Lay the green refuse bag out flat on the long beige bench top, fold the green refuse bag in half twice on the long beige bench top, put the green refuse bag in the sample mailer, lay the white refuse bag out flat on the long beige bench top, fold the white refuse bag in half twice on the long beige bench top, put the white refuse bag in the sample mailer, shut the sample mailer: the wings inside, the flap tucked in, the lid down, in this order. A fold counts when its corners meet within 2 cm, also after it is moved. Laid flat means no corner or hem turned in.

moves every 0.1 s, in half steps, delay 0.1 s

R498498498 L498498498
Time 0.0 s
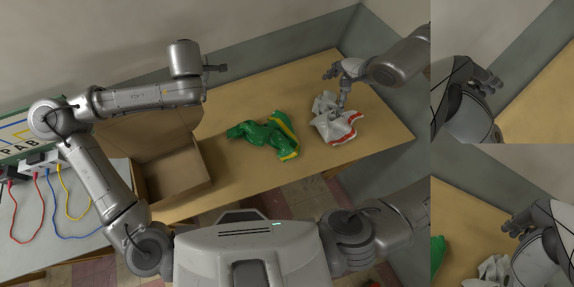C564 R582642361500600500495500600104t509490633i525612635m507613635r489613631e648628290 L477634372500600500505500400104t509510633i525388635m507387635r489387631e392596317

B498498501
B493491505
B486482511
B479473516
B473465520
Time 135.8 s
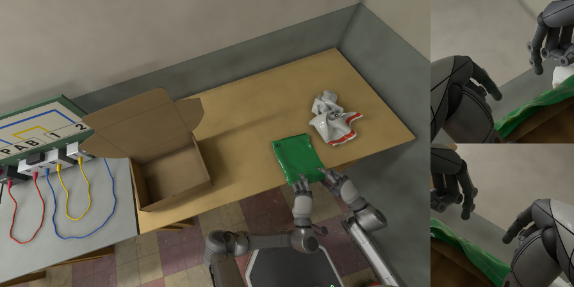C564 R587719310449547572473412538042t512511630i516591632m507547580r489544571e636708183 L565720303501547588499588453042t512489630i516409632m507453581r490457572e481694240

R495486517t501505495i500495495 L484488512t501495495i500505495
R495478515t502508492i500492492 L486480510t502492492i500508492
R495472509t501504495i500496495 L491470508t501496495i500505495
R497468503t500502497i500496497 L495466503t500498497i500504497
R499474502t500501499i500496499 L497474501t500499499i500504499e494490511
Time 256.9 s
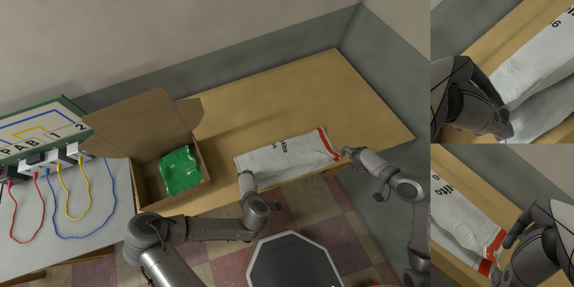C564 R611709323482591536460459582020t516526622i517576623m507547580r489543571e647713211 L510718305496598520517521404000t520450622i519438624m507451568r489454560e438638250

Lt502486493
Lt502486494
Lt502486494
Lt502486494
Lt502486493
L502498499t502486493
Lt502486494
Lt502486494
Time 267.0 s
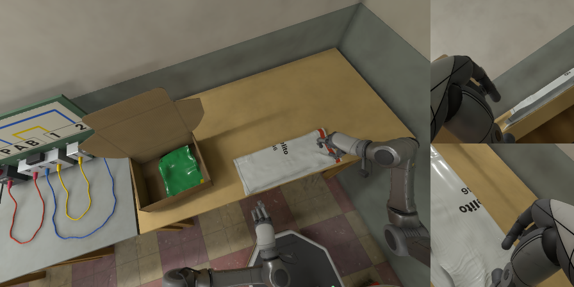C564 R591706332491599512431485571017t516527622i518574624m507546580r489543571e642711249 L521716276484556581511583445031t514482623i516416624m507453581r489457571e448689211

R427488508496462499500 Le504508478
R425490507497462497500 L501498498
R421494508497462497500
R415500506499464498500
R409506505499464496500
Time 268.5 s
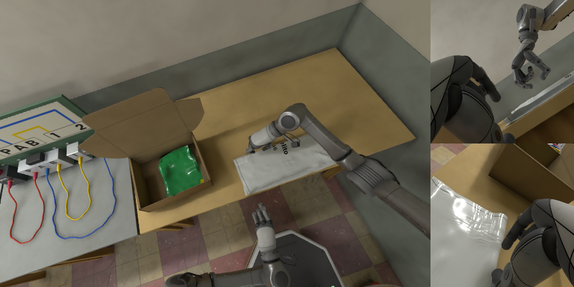C564 R523710337500600500402500480017t516527622i518575624m507546580r489543571e612681296 L521717275483553583510585448031t514482623i516416624m507453581r489457571e449691207

R502498499
hold
hold
hold
R502512499500498500500e503496505 L512512510506498502500
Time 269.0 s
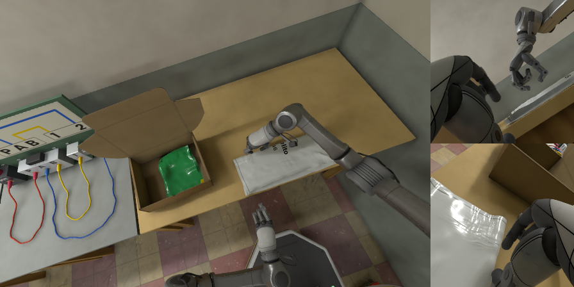C564 R522710338499600500402499479017t516527622i518575624m507546580r489543571e611680296 L521717275483553583510585448031t514482623i516416624m507453581r489457571e449691207

R502528499500496500500e508494509 L522524519510494501500
R502540501e503498503 L525526522510492501500
R502540499500498500500 L522520519508494502500
R502534492 L512510510
R504524487499498502500
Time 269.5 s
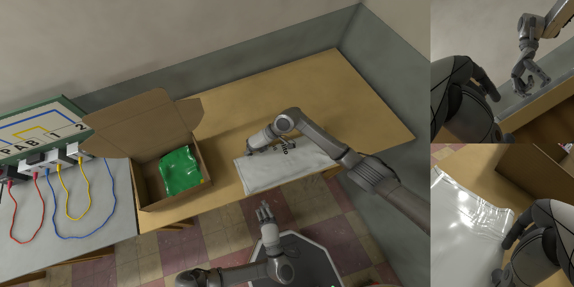C564 R522717338500600500403500477017t516527622i518575624m507546580r489543571e612680296 L525721279479548585511588454031t514482623i516416624m507453581r489457571e457696209

R506512479499496502500
R510506474500496500500 L502500499
R511506470500496500500 L502500499
R511506470500496500500
R512506474501496498500i499501501
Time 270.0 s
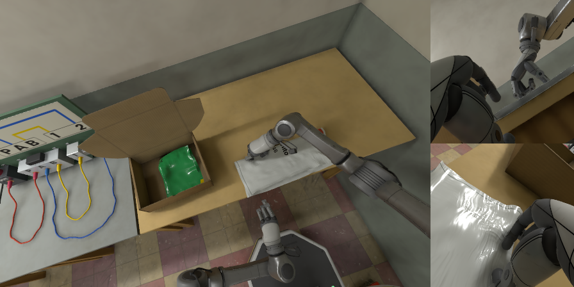C564 R523721333499600500403499474017t516528622i518574623m507546580r489543571e615684294 L525723280479547586511588454031t514482623i516416624m507453581r489457571e458697210

R510506480t499498501
R506506487498498499500
Ri499502501
R503506497
hold
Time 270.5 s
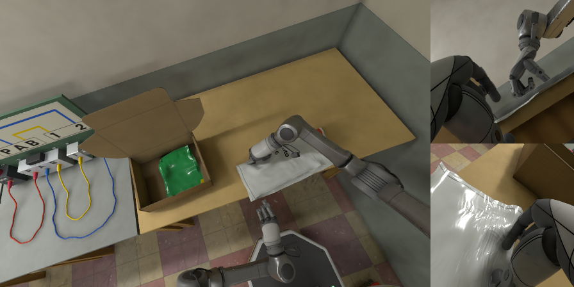C564 R525721329499600500404499472017t516527622i517574623m507546580r489543571e617685292 L525723280479547586511588454031t514482623i516416624m507453581r489457571e458697210

R503506497 L500498500
R504506493 L491496510
R505506489 L479496521
R506506487t499498502i499502502 L473496534
R506506487 L473494542
L479492544e486484525
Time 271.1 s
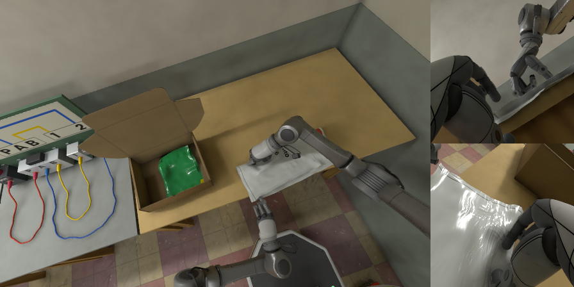C564 R525721328499600500404499472018t516527622i517575623m507546580r489543571e618686292 L523722283479547586511588454031t514482623i516416624m507453581r489457571e455694211

L486490540t500498499i500502499e492486527
L491480531t501495499i501505499e492486521
L495470517e492488514
R503506497 L498468508i500505500e491490510
R503504497t499497501i499503500 L498472506i500504500e494492507
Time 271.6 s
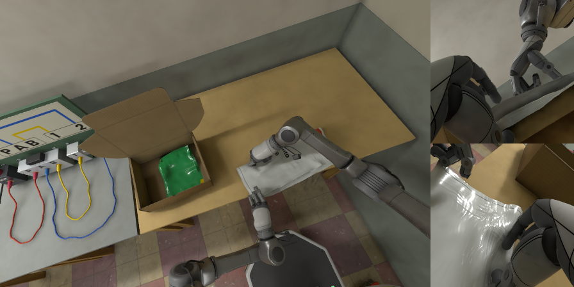C564 R525721327499600500404499472018t516527622i517575624m507546580r489543571e618687292 L518718294479547586511588454025t515478622i517421623m507453581r489457571e452691216

R502498499t499493501i499507500 L499482504t500498500i500505500e496494505
R502492499t499491501i499508500 L499492504t501496500i501505500e501496504
R502480501t499492500i499506500 L502500501i501505500e501500502
R499472502t500497499i500500499 L502502499t501496500i501505500e504502501
R496472499500502500500t500502499i500497499 L501504496t500496500i500505500e504502501
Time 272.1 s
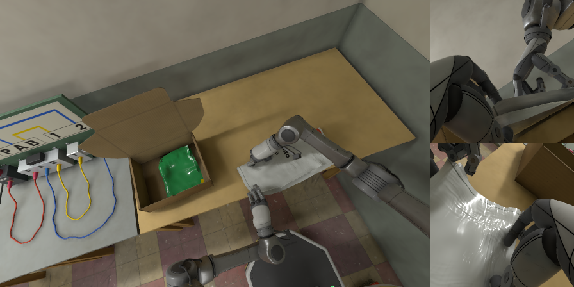C564 R525720327499600499404499472028t515520623i516582624m507546580r489543571e618686292 L517714295479547585511588454018t516475622i518427623m507453581r489457571e451689217

R493476496500504500500 L501504496t501496500i500505500
R484480489500506500500 L504504495t500496500i500505500
R477484485500510500500t500501500 L504504495t501496500i501505500
R473488480500514500500t500501500 L501504496t501496500i501505500
R471490477502514501500 L501504496t501496500i501505500
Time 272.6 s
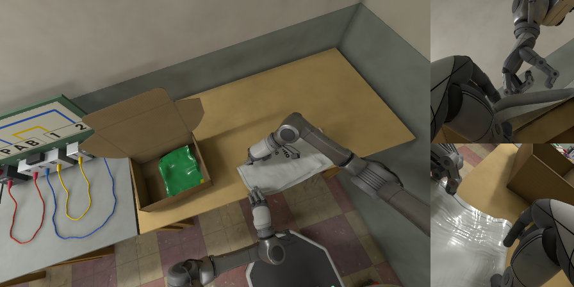C564 R522713325499600499403499477026t515521622i517580623m507546580r489543571e616685293 L518716294479547586511588454008t517468622i519435624m507453581r489457571e451690216

R471490477502514501500 L501504496t500496500i500505500
R469488478500514500500 L503504497t500496501i500505500
R469488478500514500500e488490507 L503502497t500496501i500505500
R471490479500514500500e491490508 L503502497t501496500i501505499
R473490480499514502500e487496500 L501504496t501494500i501505499
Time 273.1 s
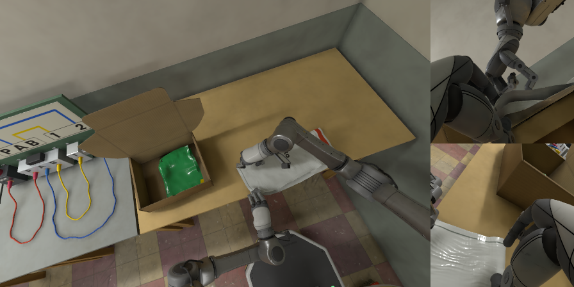C564 R513711320500600500401500490025t515522622i517580623m507546580r489543571e612685293 L518717294479547586511588454000t518462623i519442624m507453581r489457571e452690216

R473490480499514502500 L501504496t501494500i501505499
R478492483502510501500 L501502496t501494500
R484494485502508501500 L503502497t501492496i501508495m500500499
R492496491 Lt503480490i504520486m500500497r500500497
Lt504469483i507528477m500500496
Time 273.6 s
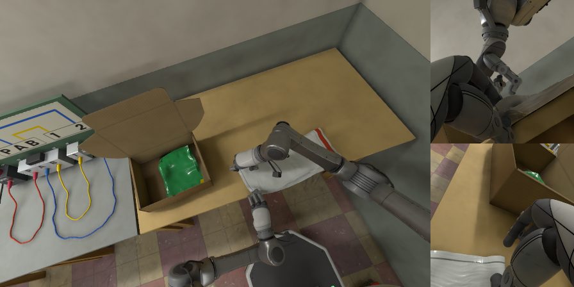C564 R506709315499600500400499501025t515522622i517580623m507546580r489543571e609684292 L518718293479547586511588454000t518459624i520444625m507453580r489457571e452691216

R502498499 Lt504467481i507530475r500500497
Lt504467482i507530476m500500497r500500497
Lt504467482m500500497r500500497
Lt504467482m500500497r500500497
Lt504467482m500500497r500499497
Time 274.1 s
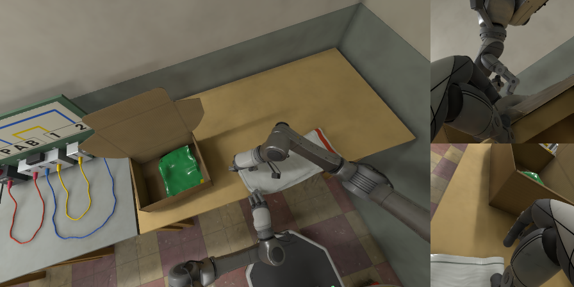C564 R506709315499600500400499501025t515522622i517580623m507546580r489543571e609685292 L518718293479547586511588454000t518459622i520444624m507453575r489456566e452691215

Lt504467482m500500497r500499497
Lt504467482m500500497r500499497
Lt504468482m500500497r500499498
Lt504468482m500500497
R502498499 Lt504467482m500499498r500498499
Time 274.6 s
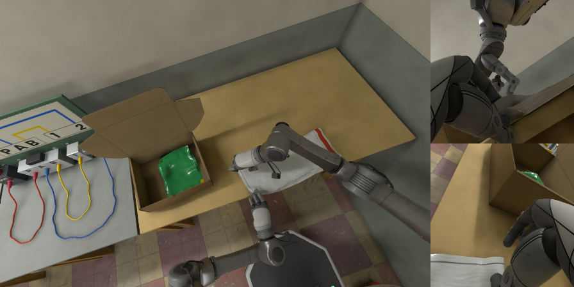C564 R506709315499600500400499501025t515522622i517580623m507546580r489543571e609685292 L518718293479547586511588454000t518459622i520444624m507453570r489455561e452691215

R504508499 Lt504467482
R505526497500502500500 Lt504467482m500499499
R503542497500504500500 Lt504468482
R503548497500504500500 Lt504467482
R502542499 Lt504467482
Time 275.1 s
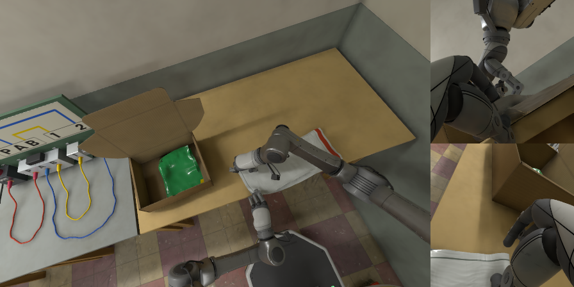C564 R506714315499600500400499503025t515522622i517580623m507546580r489543571e609687290 L518718293479547586511588454000t518459622i520444624m507451568r489453560e452691215

R502530499 Lt504467482
R502518499 Lt504467482
Lt504467482
Rt500503501i500497501 Lt504467482
R507506498t501504501i501496501 Lt504467482
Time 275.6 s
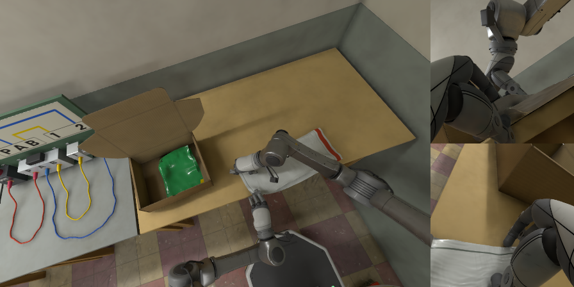C564 R507721315499600500400499504025t515522621i517580623m507546580r489543571e610689288 L518718293479547586511588454000t518459622i520444624m507451568r489453560e452691215

R509506496i501496501 Lt504467482
R511506497t501504500i501495500 Lt504467482
R513506500t500504500i500495500 Lt504467482
R513506500t500504500i500495500 Lt504467482
R513506498t500504501i500496501 Lt504467482
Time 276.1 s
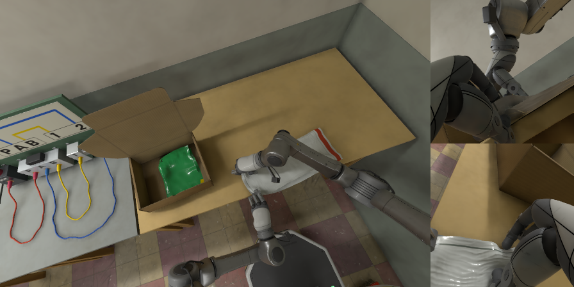C564 R508721315499600500400499504016t516529621i517574623m507546580r489543571e611689287 L518718293479547586511588454000t518459622i520444624m507451568r489453560e452691215

R511506497t500503501i500496501 Lt504467482
R513506500t500503501i500496501 Lt504467482
R513506500t501504500i501495500 Lt504467482
R513506498t501504500i501495500 Lt504467482
R513506498t500504501 Lt504467482
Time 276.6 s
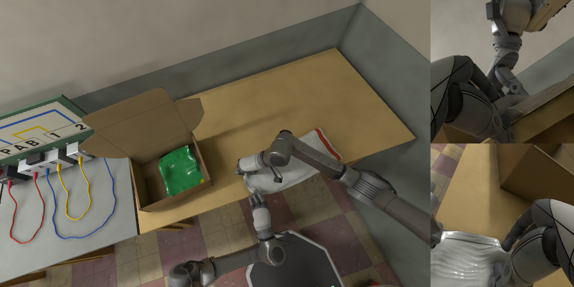C564 R510721315499600500400499504006t517535622i518569623m507546580r489543571e613690287 L518718293479547586511588454000t518459622i520444624m507451568r489453560e452691215

Rt500503501i500496501 Lt504467482
Rt500503501i500496501 Lt504467482
Rt500503501i500496501 Lt504467482
Rt500504500i500496500 Lt504467482
Rt501504500i501496500 Lt504467482
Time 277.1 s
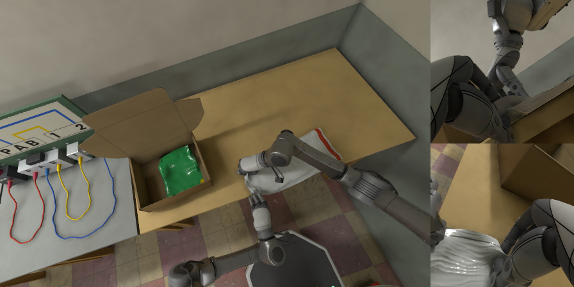C564 R511721315499600500400499504000t518541622i519564623m507546580r489543571e614690287 L518718293479547586511588454000t518459622i520444624m507451568r489453560e452691216

Rt501504500i501496500 Lt504467482
Ri500496501 Lt504467482
Rt501504501i500496501 Lt504467482
Rt500499500i500495500 Lt504467482
Rt501506497i501493497r500500499 Lt504467482
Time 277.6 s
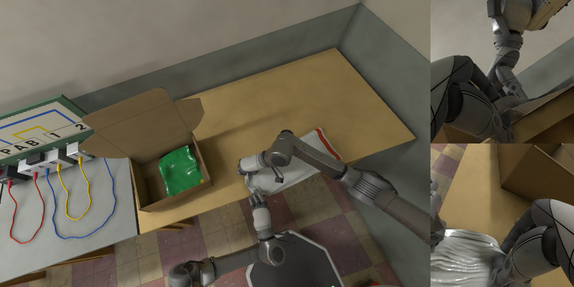C564 R511721315499600500400499504000t519544623i519561624m507546580r489543571e614690287 L518718293479547586511588454000t518459622i520444624m507451568r489453560e452691216

Rt502519491i504482490m500500497r500500497 Lt504467482
Rt504529484i506474482m500500496 Lt504467482
Rt504531483i506472480r500500497 Lt504467482
Rt504531483m500500497r500500497 Lt504467482
R506500500t504530483m500500497r500500497 L504494499499500504500t504467482
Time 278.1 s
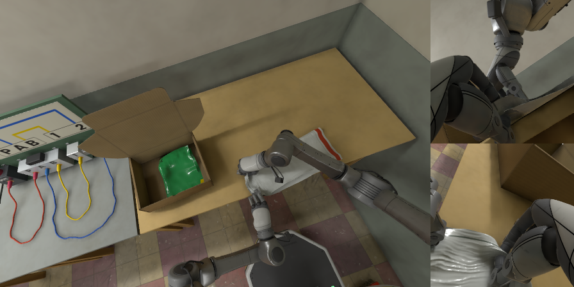C564 R511721315499600500400499504000t519545621i519561623m507546576r489543568e614690287 L518718293479547586511588454000t518459622i520444624m507451568r489453560e452691216

R508492500500502500500t504530483m500500497r500500497 L508488502497500510500t504467482
R512480501t504530483m500500497r500501497 L513480504493500517500t504467482
R513466504499502502500t504530483m500500497r500501497 L519472506489500522500t504467482
R513460504499502502500t504530483m500500497r500501497 L523468507488500528500t504468482e506492529
R512458503501502502500t504530483m500501497 L523468507489500530500t504468482e507492533
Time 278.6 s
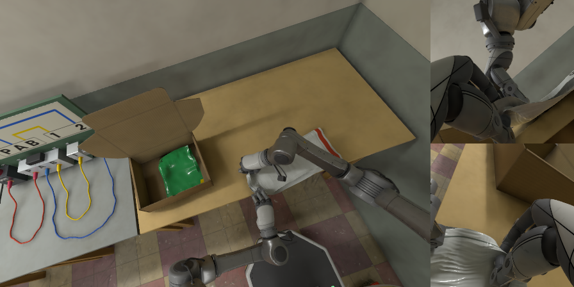C564 R513716316498600500400498505000t519545621i520560623m507547571r489544563e616690288 L520714294472549583500586449000t518458622i520444624m507451568r489453560e452690218

R510462503501502502500t504530483r500501498 L521472506490500526500t504468482e509494528
R508470502499502502500t504530483m500501498r500502499 L515478504492500519500t504468482e508496521
R506482500t504530483m500501499 L510484503495500511500t504468482
R504492499t504530483 L504492499498500506500t504468482
R502496499t504530483 L502496499499500502500t504468482
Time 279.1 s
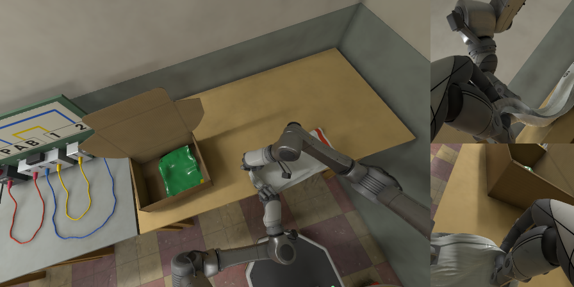C564 R515709316497600500400497507000t519545621i520560623m507548568r489547560e617688290 L524708296463549579484580443000t518458622i520444624m507451568r489453560e454689224

Rt504530483 Lt504468482
Rt504530483 Lt504468482
R506494502t504530483 L506494502499500504500t504468482
R515484504501500502500t504530483 L517486505495500511500t504468482
R528474510t504530483 L530474511492500519500t504468482
R539464516499500504500t504530483 L541464516488500526500t504468482
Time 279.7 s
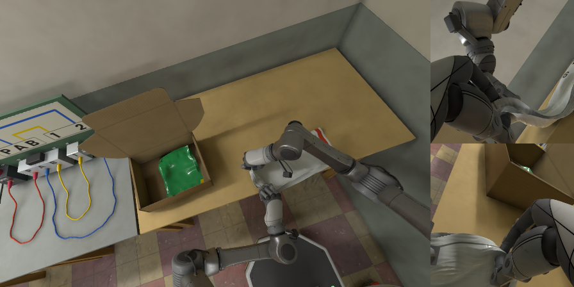C564 R516708317496600500400496507000t519545621i520560623m507548568r489547560e618687291 L525707296461549578481579441000t518458622i520444624m507451568r489453560e455689226

R546456520499500504500t504530483 L547458518485500531500t504468482e540498555
R549456518501500504500t504530483 L551454519484500535500t504468482e548500558
R550454521501498504500t504530483 L553454520486500535500t504468482e555512539
R550452521501498504500t504530483 L555452520486502533500t504468482e560516530
R552446521501500504500t504530483 L555448520486504533500t504468482e563516527
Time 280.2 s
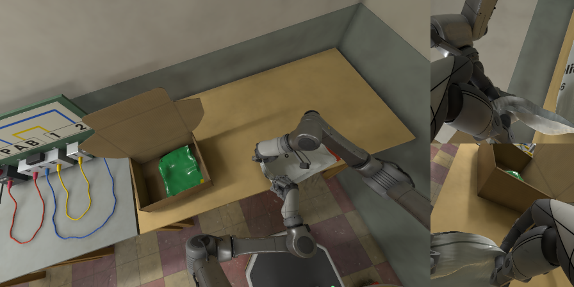C564 R528697322492600501401492507000t519545621i520560623m507548568r489547560e627685294 L536697302447546572461562432000t518458622i520444624m507451568r489453560e467691237

R556444523499500504500t504530483 L556444523486506533500t504468482e563504539
R557444525499500504500t504530483 L558442523486508533500t504468482e564496544
R557446525500500506500t504530483 L560446524488510534500t504468482e566498538
R558458523500500506500t504530483 L558460521489510532500t504468482e560492538
R556476523500500506500t504530483 L555478520489512532500t504468483e546480543
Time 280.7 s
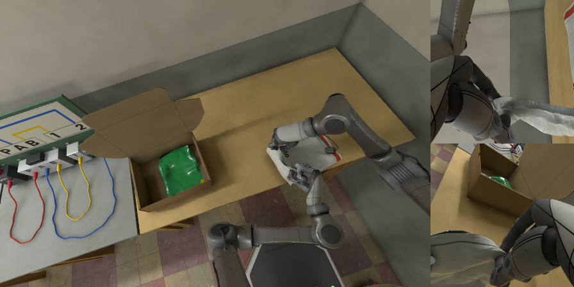C564 R542683329487599501401487506000t519545621i520561623m507548568r489547560e638680297 L551682308438537569442538428000t518458622i520444624m507451568r489453560e485692247

R552498521500500506500t504530483 L551498519490514533500t504468483e534476539
R548518520500500506500t504530483 L549518518490514533500t504468483e526480531
R548528520500500506500t504530483 L547530518490514533500t504468483e522482525
R548532520502500509500t504530483 L547532518491516531500t504468483e520482523
R550538521501500511500t504530483 L549540518494518529500t504468483e521484521
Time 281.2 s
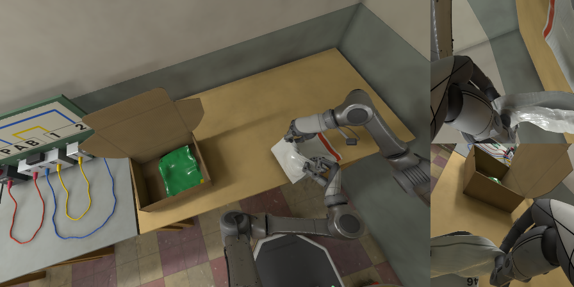C564 R556683335481598501402481506000t519545621i520561623m507548568r489547560e648682292 L566683314436524573427510433000t518458622i520444624m507451568r489453560e496687256

R552546521501500511500t504530483 L551546519494518529500t504468483e524484519
R554552522501500511500t504530483 L552554521494516529500t504468483e527486516
R554556522501500511500t504530483 L552556521496518528500t504468483e531488515
R548552520501500511500t504530483 L547552518496516522500t504468483e526490512
R537542515502500509500t504530483 L536540513497512518500t504468483
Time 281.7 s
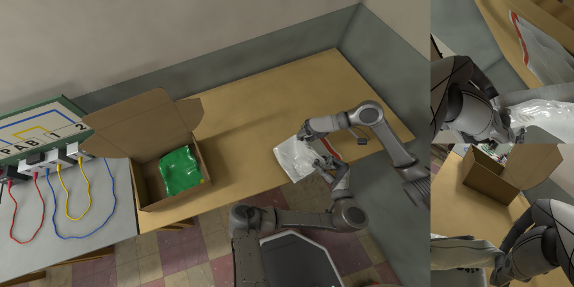C564 R570696342470595502405470506000t519545621i520561623m507548568r489547560e657689282 L580695320443511581418485445000t518458622i520444624m507451568r489453560e503684261

R522524509t504530483 L521524508497510512500t504468483
R508510500501500502500t504530483 L508510502t504468483
Rt504530483 Lt504468483
Rt504530483 Lt504468483
Rt504530483 Lt504468483
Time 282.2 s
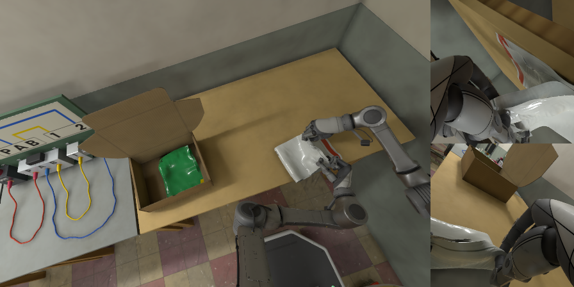C564 R576702344465594502406465506000t519545621i520561623m507548568r489547560e658691277 L586701323448507585416476450000t518458622i520444624m507451568r489453560e507683262

Rt504530483 Lt504468483
Rt504530483 Lt504468483
R496496499t504530483 Lt504468483
Rt504530483 Lt504468483
R497498497t504530483 Lt504468483
Rt504530483 Lt504468483
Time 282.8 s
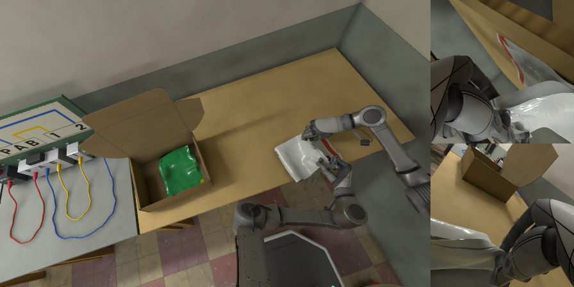C564 R576702345466594502406465506000t519545621i520561623m507548568r489547560e658691278 L586701323448508585416476451000t518458622i520444624m507451568r489453560e507683262

Rt504530483 Lt504468483
Rt504530483 Lt504468483
R501498498t504530483 L501498498t504468483
R506498502t504530483 L506500502501500502500t504468483
R511500505499500502500t504530483 L513502506501502504500t504468483
R518502509t504530483 L520502510500502506500t504468483
R526504512501500504500t504530483 L526502512500504508500t504468483
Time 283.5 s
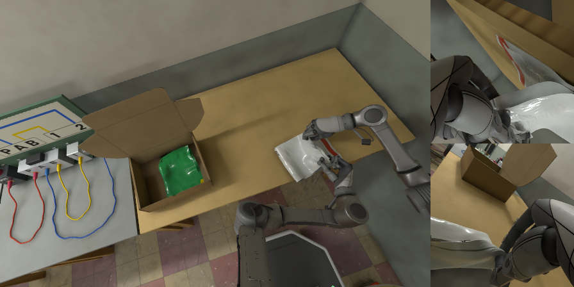C564 R577703346465594502407465506000t519545621i520561623m507548568r489547560e659691278 L588702324448506585417475451000t518458622i520444624m507451568r489453560e508682262

R527502514501502504500t504530483 L528502512499504510500t504468483
R525504514501502504500t504530483 L525504514500504508500t504468483
R518502509t504530484 L522502511500504506500t504468483
R513500506501500502500t504530484 L515500506501502504500t504468482
R506498502t504530483 Lt504468482
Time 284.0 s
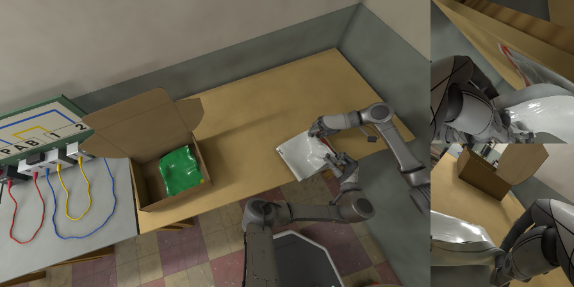C564 R583704349462592502408462507000t519545621i520561623m507548568r489547560e660691277 L594703328450502587417469453000t518458622i520444624m507451568r489453560e515681264

Rt504530483i506471480 L500500500t504468483
Rt504530483 L499498498500502500500t504468483
R499498498t504530483 L499498498t504468483
Rt504530483 Lt504468483
Rt504530483 Lt504468483
